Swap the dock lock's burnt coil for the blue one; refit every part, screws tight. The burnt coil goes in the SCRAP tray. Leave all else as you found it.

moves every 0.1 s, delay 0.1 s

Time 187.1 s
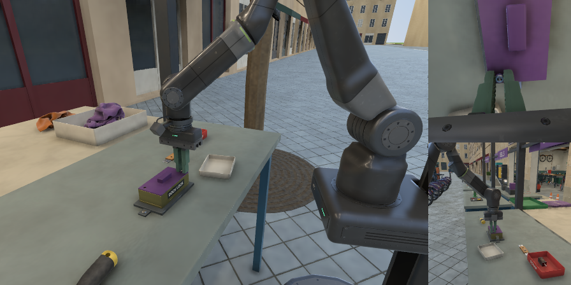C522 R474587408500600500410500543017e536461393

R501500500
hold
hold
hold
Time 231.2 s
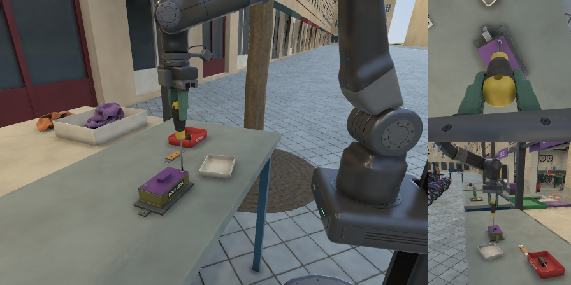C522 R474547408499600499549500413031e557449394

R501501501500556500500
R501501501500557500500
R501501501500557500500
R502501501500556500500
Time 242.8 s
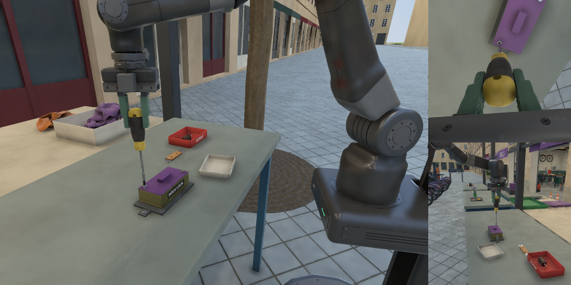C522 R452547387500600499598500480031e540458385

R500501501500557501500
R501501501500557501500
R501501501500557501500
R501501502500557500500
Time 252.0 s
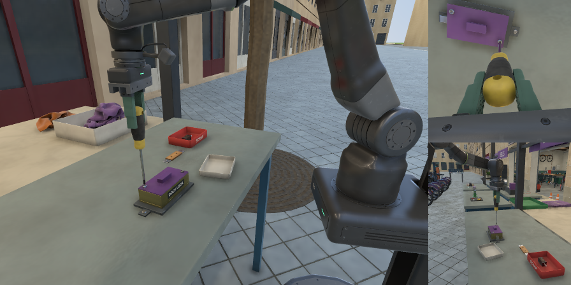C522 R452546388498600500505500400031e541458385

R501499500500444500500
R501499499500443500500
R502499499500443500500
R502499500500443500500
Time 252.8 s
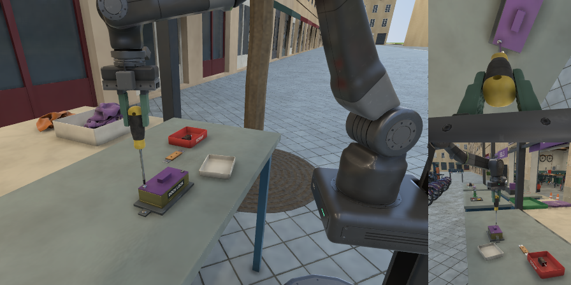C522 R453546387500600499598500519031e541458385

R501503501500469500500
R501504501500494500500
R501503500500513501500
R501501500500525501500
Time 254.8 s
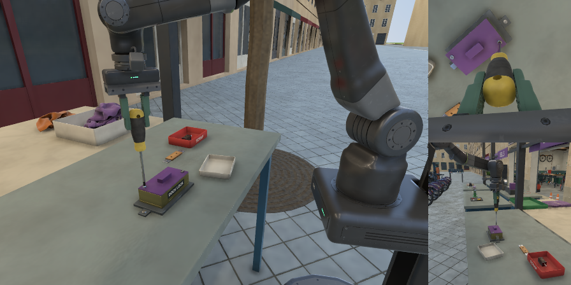C522 R452547388499600502409500458031e540458385

R502501500500556500500
R502501500501556500500
R502501500501557501500
R502501500500557501500
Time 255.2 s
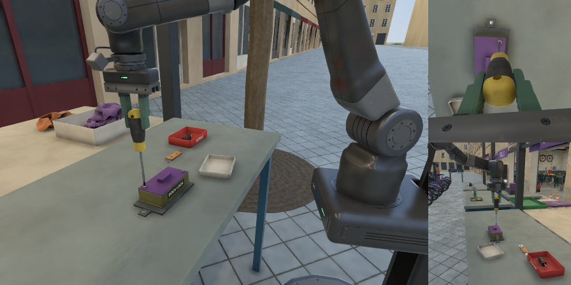C522 R453547388501600502413500549031e540459385

R502501500500556501500
R501501500500552500500
R501501500500533500500
R501501500501513500500
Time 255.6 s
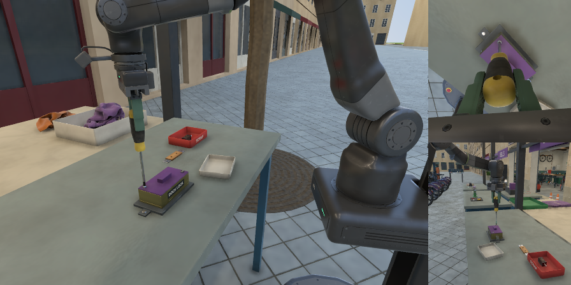C522 R453547388502600500464500593031e540459385

hold
hold
R502497501500494501500
R502494501500484500500
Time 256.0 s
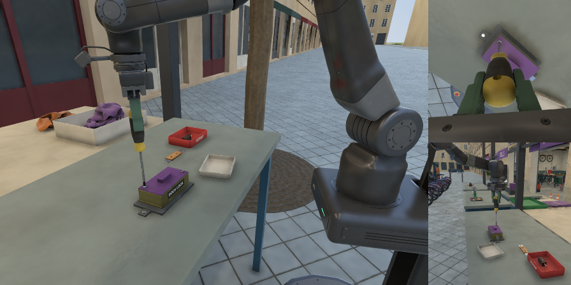C522 R453547388501600501462500593031e540459385

R501494501500467500500
R500497501500452500500
R501499501500445500500
R501499501500444500500
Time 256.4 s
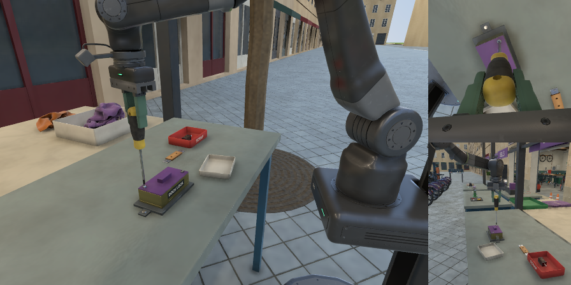C522 R453546388501600502414500551031e541458385

R500499501500443500500
R500499500500443500500
R500499500500444500500
R501499500500444500500
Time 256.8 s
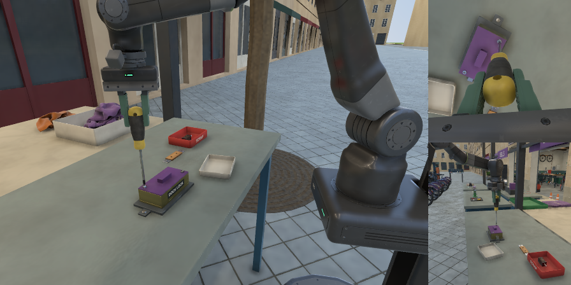C522 R452546388499600502405500468031e541458385

R501499501500443500500
R501499500500443500500
R500499500500444500500
R500499500500444500500
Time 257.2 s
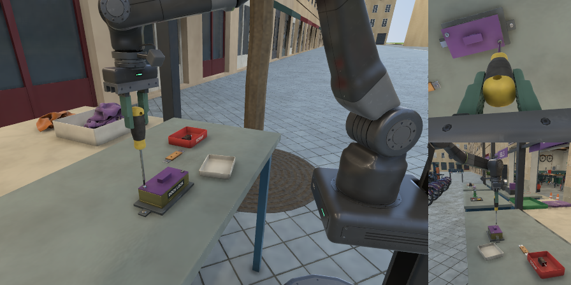C522 R452546388498600501462500407031e541458385

R501499500500443500500
R502499499501443500500
R501498499501444500500
R501499500500444500500
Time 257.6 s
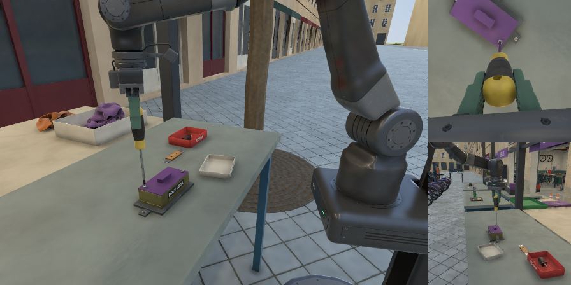C522 R452546388498600500545501411031e541458385

R501499500500443499500
R502499500500443500500
R502499500500443500500
R503499500500444500500
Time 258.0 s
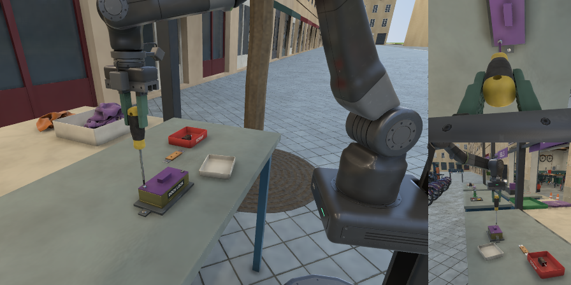C522 R452546387499600499594500466031e541458385

R502500500500444500500
R502501501500447500500
R501503501500469500500
R501504501500494500500
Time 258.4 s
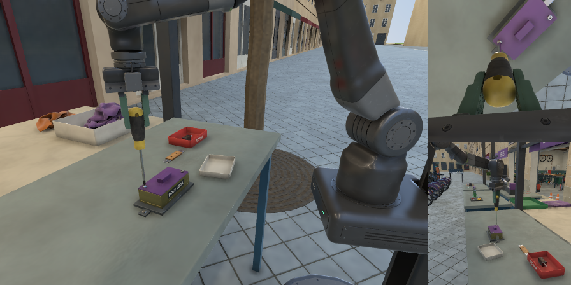C522 R453546387501600499590500543031e540458385

R501503500500512500500
R501501500500525500500
R501501500500539500500
R500501501500550500500
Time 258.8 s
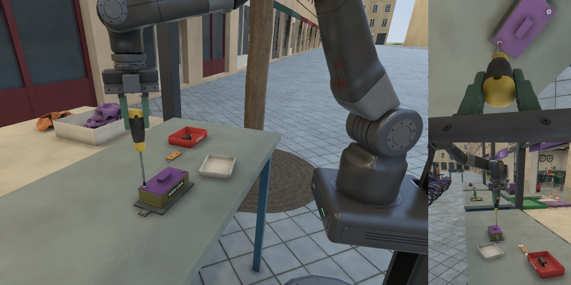C522 R452547387500600499599500511031e540459385

R500501501500555500500
R500501501500556500500
R501501501501556501500
R501501501501556501500
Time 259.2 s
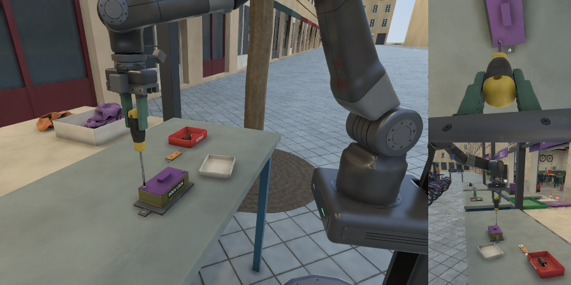C522 R452547388499600499575500434031e540458385

R501501501500556500500
R501501502500556500500
R501501502500557500500
R501501501500557501500
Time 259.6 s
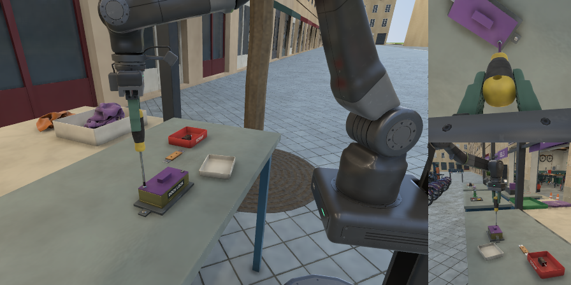C522 R452547388499600500501500400031e540458385

R502501501501556501500
R502501501501556500500
R502501501500556500500
R502501501500556500500
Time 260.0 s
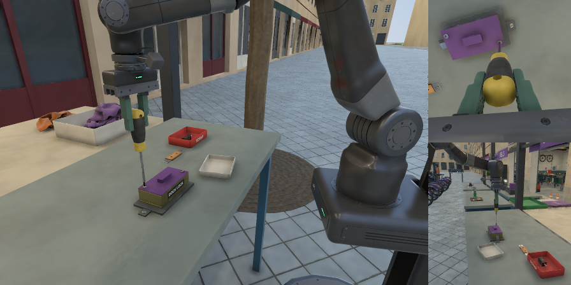C522 R452547388499600501427500432031e540458385

R502501501500556501500
R502501501500556501500
R502501500500556500500
R502501500500556500500
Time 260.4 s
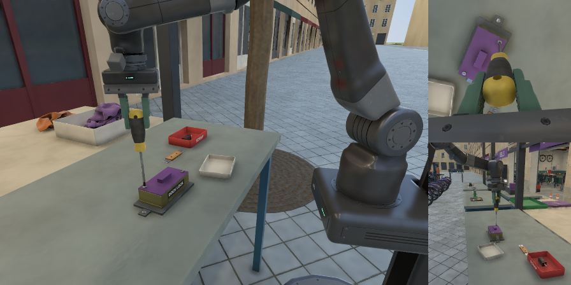C522 R453547388500600501400500509031e540459385

R502501500501556501500
R502501500501557501500
R501501500500557500500
R501501500500552500500
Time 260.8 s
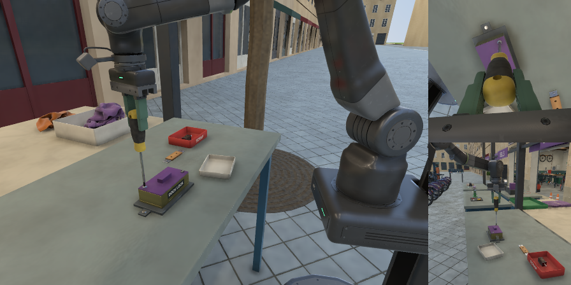C522 R453547388502600501440500580031e540459385

R502501500501533501500
hold
R501501501500503500500
hold
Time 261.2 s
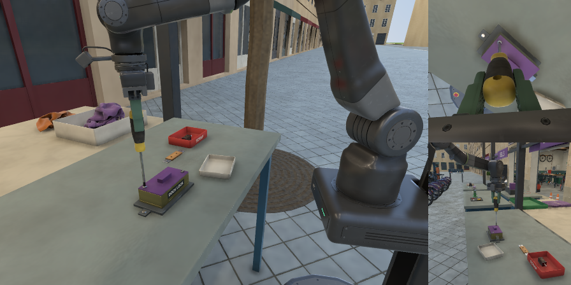C522 R453547388501600501466500594031e540459385

hold
R502497500501493501500
R502494500501484500500
R501494501500468500500
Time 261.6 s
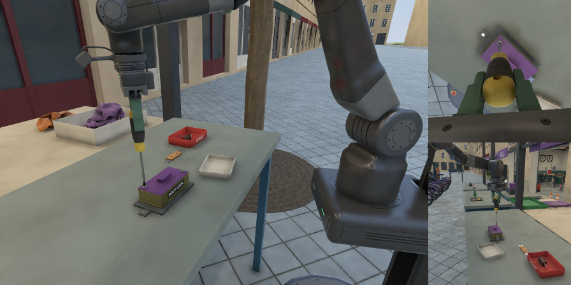C522 R453546388501600501455500589031e540459385

R500497501500452500500
R501499501500445500500
R501499501500443500500
R500499501500443500500
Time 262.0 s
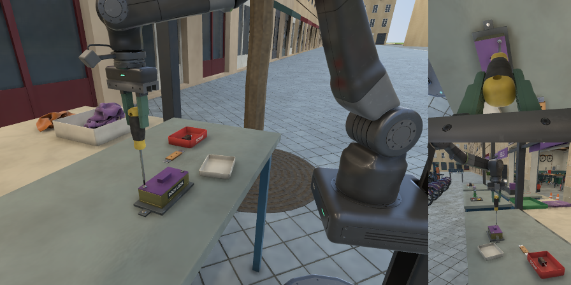C522 R453546388501600502409500542031e541458385

R500499501500444500500
R500499500500444500500
R501499500500443500500
R501499500500443499500
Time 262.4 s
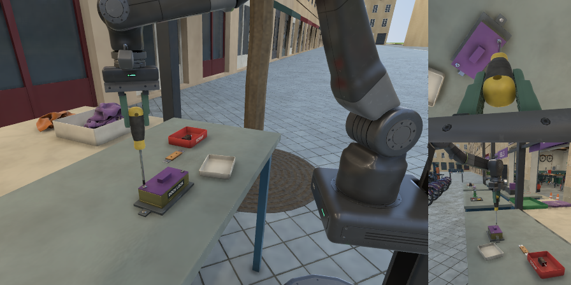C522 R452546388499600502414500449031e541458385

R501499500500444499500
R500499500500444500500
R501499500500443500500
R501499500500443500500
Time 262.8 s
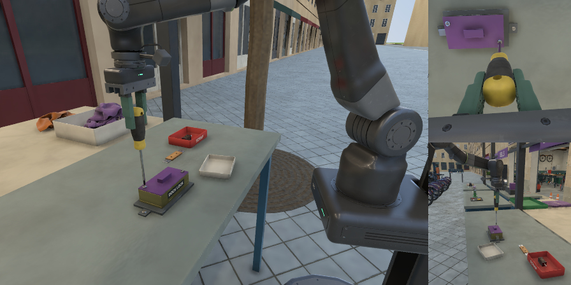C522 R452546388499600501472500404031e541458385

R501499500500444500500
R501499500500444500500
R501499499500443500500
R501499499500443500500
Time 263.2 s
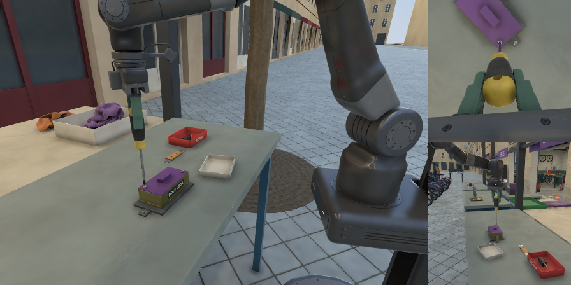C522 R452546388499600499563500423031e541458385

R502499500500443500500
R502499500500444500500
R502499500500444500500
R502499500500443500500
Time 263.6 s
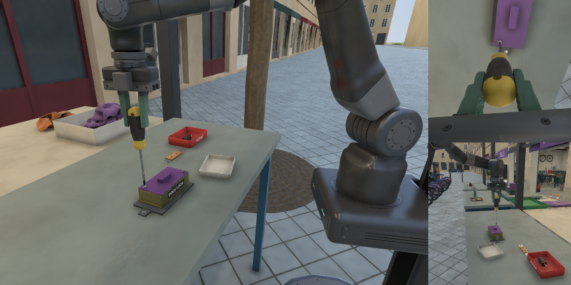C522 R452546387500600499600500497031e541458385

R502500501500447500500
R502503501500469500500
R501505501500494500500
R501503500500512501500
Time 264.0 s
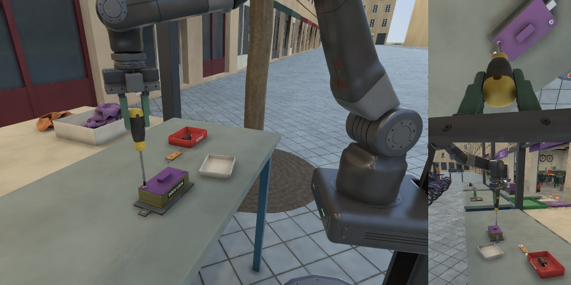C522 R453547387501600499590500543031e540459385

R501501500500525500500
R500501500500539500500
R500501501500550500500
R500501501500555501500
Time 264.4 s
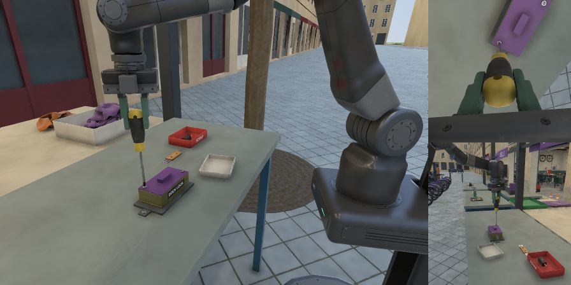C522 R452547387500600499600500501031e540459385

R501501501500556501500
R500501501500556501500
R500501501500556500500
R500501501500556500500
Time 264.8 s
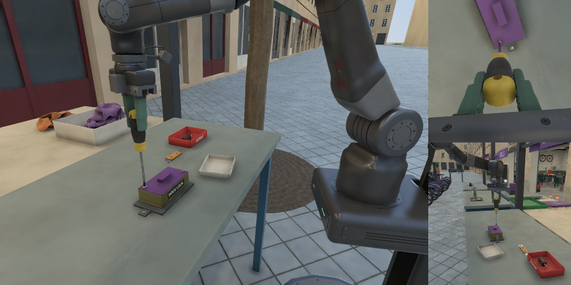C522 R452547388499600499560500420031e540459385

R501501501500557501500
R501501502501557501500
R501501502500556501500
R502501502500556500500
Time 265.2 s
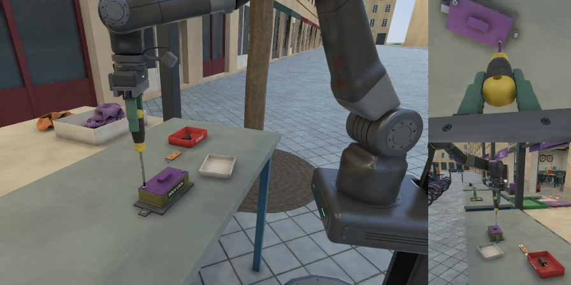C522 R452548388499600500480500402031e540458385

R502501501501556500500
R502501501501556500500
R502501501501556500500
R502501501500556501500
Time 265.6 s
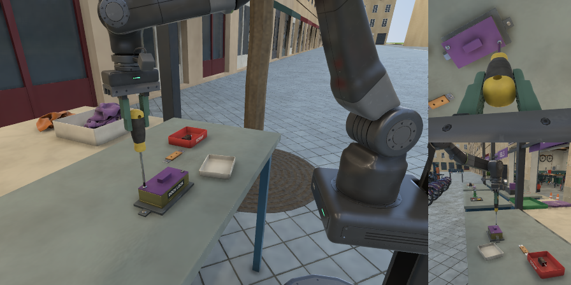C522 R452548388499600501414500449031e540459385

R502501501500556501500
R502501501500556500500
R502501500500556500500
R502501500501557500500
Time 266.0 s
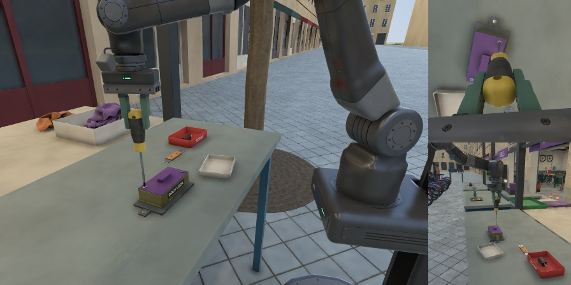C522 R453548388501600501402500519031e540459385

R502501500501557500500
R502501500500556501500
R502501500500552501500
R501501500501533500500
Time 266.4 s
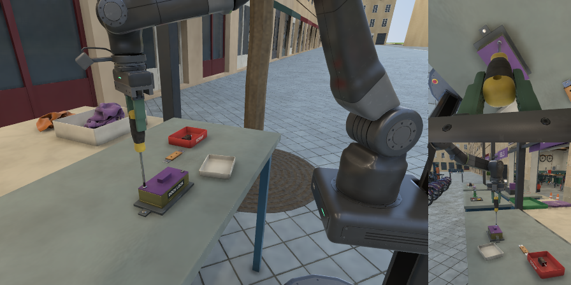C522 R453548388501600501456500590031e540459385

R501501500501512500500
hold
hold
R501497501500494500500
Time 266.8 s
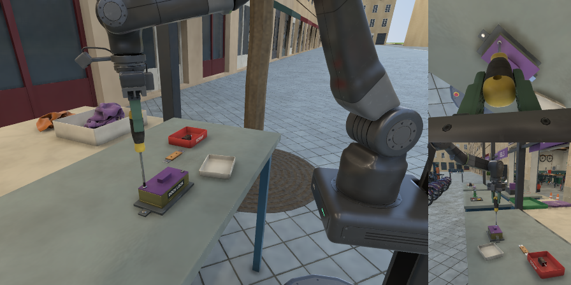C522 R453548388501600501465500594031e540459385

R501494501500485500500
R501494501500469500500
R502497501500455500500
R501499501500450500500
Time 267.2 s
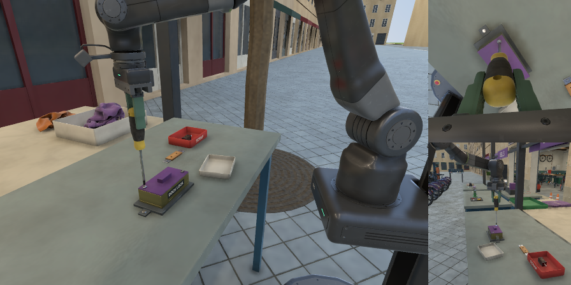C522 R453546388501600501435500576031e540459385

R500499501500449500500
R500499501500448500500
R501499500500448500500
R501498500500448500500
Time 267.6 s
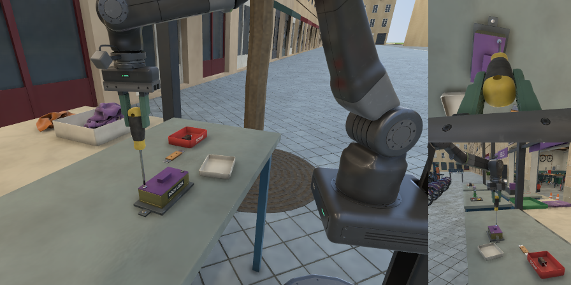C522 R453546388500600502400500499031e541458385

R501498500500448500500
R500499501500448500500
R500499501500448500500
R501499500500448500500
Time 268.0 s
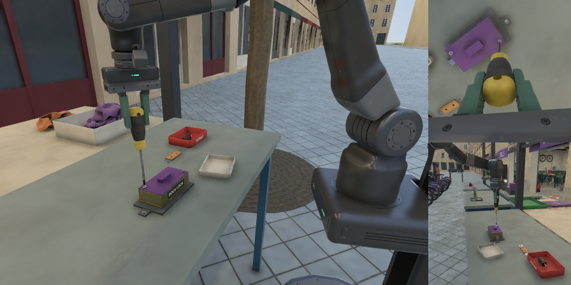C522 R452546388499600501430500428031e541458385

R501499500500448500500
R501499500500448500500
R501499500500448500500
R501500499501448500500
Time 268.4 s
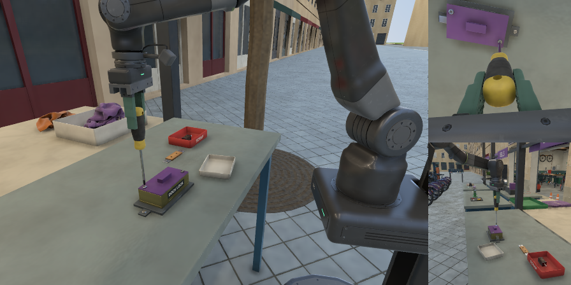C522 R452546388498600500502500400031e541458385

R501501499501452500500
R501503500500472500500
R501504501500495500500
R501503501500513500500
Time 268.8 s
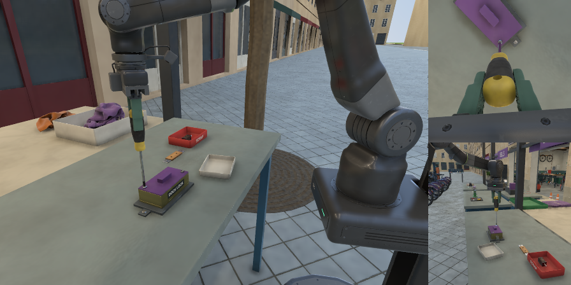C522 R452547388498600499544500410031e541458385

R501502501500524500500
R501500501500534500500
R501500501500542500500
R502501501501545500500
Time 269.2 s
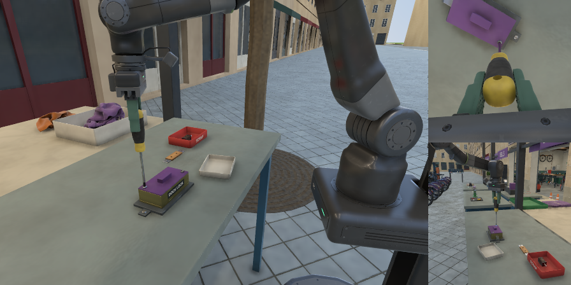C522 R452548388499600500496500400031e540458385

R502501501501545500500
R502500502500544500500
R502500502500544500500
R502500501500545500500
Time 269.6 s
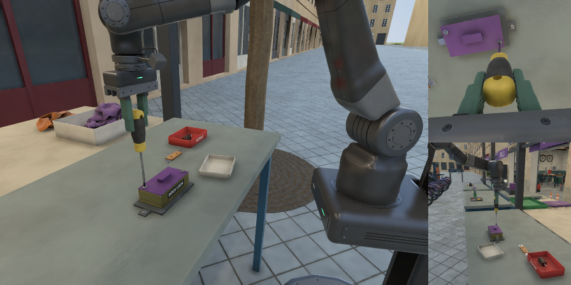C522 R452548388499600501435500424031e541458385

R502500501501542500500
R502500501501526500500
hold
R501500501500502500500
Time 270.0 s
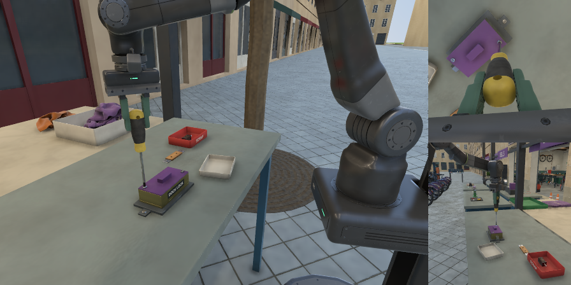C522 R452548388499600502411500455031e541458385

hold
hold
R502500500501523500500
R502500500500544500500
